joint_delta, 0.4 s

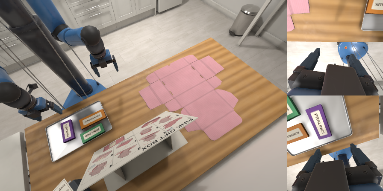R joints -34 17 86 0 -102 34, 458 41 93, 0 0 -100, 0 -100 0, 94. L joints 34 -6 121 0 -115 -34, 333 381 133, 0 0 -100, 0 -100 0, 94. Torso joints 777. Base. Camera 854 445 692, -47 11 -87, 33 94 -6

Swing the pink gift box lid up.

R499501499500500501500 L501500499501501499500 B503538506
